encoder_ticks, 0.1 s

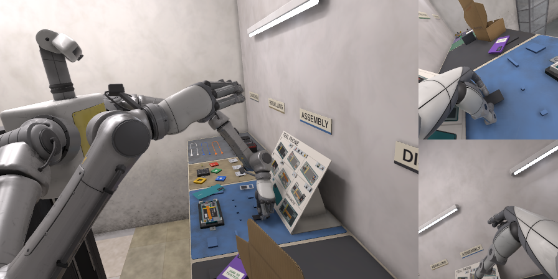R joints 13 59 19 130 -103 40 -113, 508 -223 552, 36 90 -24, 88 -25 41, 104, tips 9 -10 133, 25 112 135, 7 113 135, -11 113 131. L joints 79 31 -137 59 18 41 68, 649 114 12, -16 -1 -99, -10 100 0, 9, tips 17 -33 122, 18 -70 123, 7 -47 75, -11 -43 67. Torso joints 833. Base. Camera 512 -777 628, -4 96 -28, 99 0 -13
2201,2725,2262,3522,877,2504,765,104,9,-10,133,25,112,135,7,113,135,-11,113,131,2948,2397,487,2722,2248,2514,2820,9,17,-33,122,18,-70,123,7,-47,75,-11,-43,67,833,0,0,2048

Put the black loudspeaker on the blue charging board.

2201,2725,2262,3522,877,2504,765,104,9,-10,133,25,112,135,7,113,135,-11,113,131,2949,2399,487,2725,2248,2512,2820,0,17,-38,121,18,-65,122,7,-47,72,-11,-43,64,833,0,0,2048
